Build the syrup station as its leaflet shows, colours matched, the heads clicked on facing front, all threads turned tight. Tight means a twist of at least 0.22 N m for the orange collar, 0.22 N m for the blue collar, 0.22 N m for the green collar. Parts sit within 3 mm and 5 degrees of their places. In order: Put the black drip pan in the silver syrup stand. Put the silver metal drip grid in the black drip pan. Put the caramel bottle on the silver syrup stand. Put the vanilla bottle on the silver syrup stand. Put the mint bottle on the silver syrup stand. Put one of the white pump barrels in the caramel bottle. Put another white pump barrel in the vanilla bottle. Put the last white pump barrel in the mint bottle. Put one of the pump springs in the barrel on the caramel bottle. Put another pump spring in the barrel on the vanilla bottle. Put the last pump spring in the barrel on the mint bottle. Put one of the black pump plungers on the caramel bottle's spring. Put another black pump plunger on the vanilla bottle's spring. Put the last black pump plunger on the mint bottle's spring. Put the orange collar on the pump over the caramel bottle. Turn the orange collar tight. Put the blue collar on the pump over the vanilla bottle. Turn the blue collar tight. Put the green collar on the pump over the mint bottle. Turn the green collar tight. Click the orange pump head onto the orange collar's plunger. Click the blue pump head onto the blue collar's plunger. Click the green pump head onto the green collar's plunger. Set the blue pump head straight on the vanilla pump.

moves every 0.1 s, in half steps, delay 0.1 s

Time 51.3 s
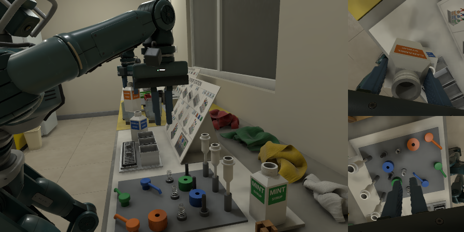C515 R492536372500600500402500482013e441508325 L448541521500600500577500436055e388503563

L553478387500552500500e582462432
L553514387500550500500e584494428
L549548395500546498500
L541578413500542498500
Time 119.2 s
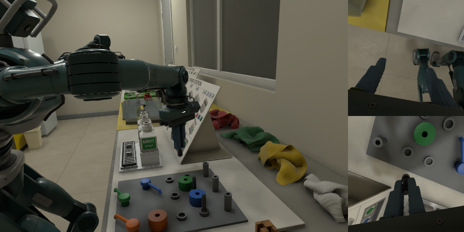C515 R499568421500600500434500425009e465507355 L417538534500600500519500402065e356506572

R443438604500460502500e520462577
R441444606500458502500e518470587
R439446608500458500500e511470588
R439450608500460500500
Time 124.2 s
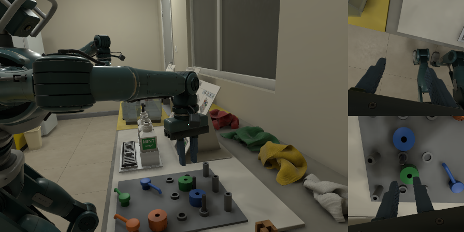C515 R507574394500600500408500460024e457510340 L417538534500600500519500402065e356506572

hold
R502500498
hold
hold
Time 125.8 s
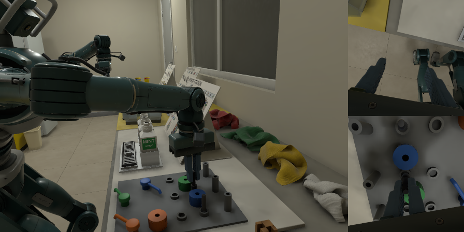C515 R509580390500600500407500463009e456512340 L417538534500600500519500402065e356506572

R468416561498466500500
R458424577498460500500e517466529
R451432589500456500500e521466537
R449440593500452502500e525470545
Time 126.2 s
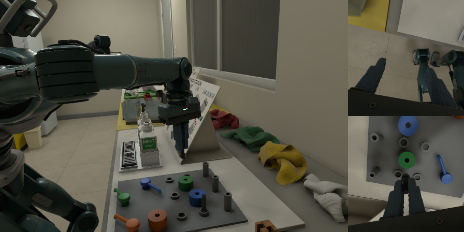C515 R501562405501600499421500439009e458506343 L417538534500600500519500402065e356506572

R449446595500450502500e526472553
R447452597500450502500e526472559
R445456598500450502500e526474567
R445460600502450500500e524474573
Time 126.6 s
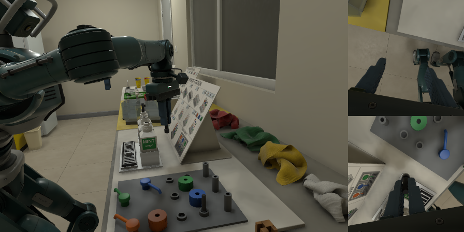C515 R489551426500600499449499414009e464499354 L417538534500600500519500402065e356506572

R445464600502450500500e522476581
R443468602500454502500e518476587
R445478600500460502500
R447488595500464500500
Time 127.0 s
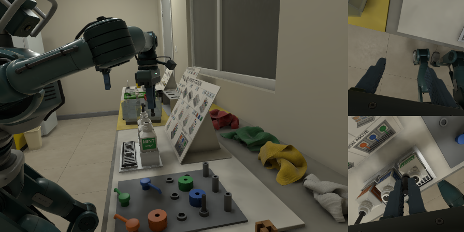C515 R477543448500600499483499401009e469494372 L417538534500600500519500402065e356506572

R460506573502474500500
R475520547502484500500
R489516520502492500500
hold
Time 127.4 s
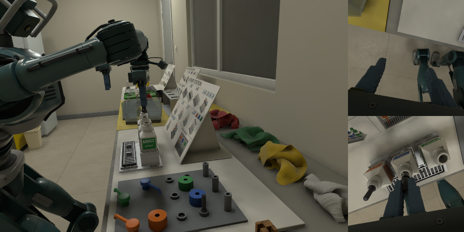C515 R470545462500600499501499400009e470493388 L417538534500600500519500402065e356506572

R500500500
hold
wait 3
R502502498
hold
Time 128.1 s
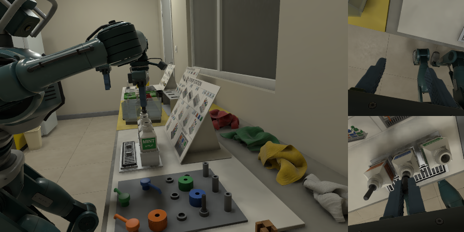C515 R470545462500600500501500400009e470494388 L417538534500600500519500402065e356506572

hold
hold
R498508500
R496516500
R496524500
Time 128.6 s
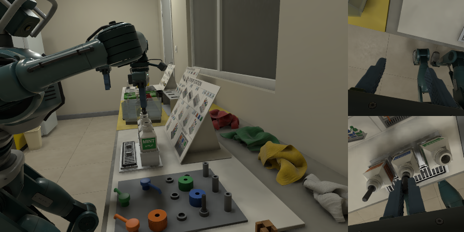C515 R469546462500600500501500400009e470494388 L417538534500600500519500402065e356506572

R498526500
R500522500
R500518500
hold
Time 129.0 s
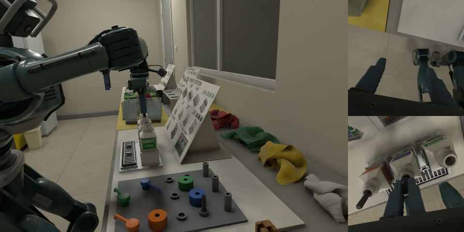C515 R469551462500600500501500400009e471496388 L417538534500600500519500402065e356506572

R500504500
hold
hold
R500500500500500500511
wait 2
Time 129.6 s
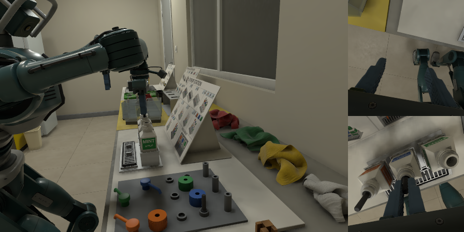C515 R469552462500600500501500400009e471497388 L417538534500600500519500402065e356506572

hold
R500488500
R502464500
R511450482500506500504
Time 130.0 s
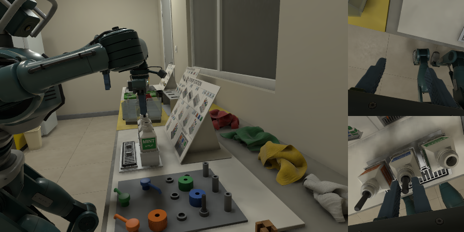C515 R469551462500600500501500400020e471497388 L417538534500600500519500402065e356506572

R525452449500514500500e491476452
R540472417500522500500e490486424
R547500399498528500500e489506408
R551524393498530500500e485520406
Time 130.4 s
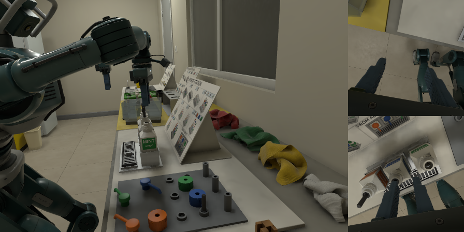C515 R474542452500600500492500400024e469493378 L417538534500600500519500402065e356506572

R551534393500534500500e479526407
R549536395500536500500e474528413
R549538395498538500500e472530421
R549542395498538500500e468528427
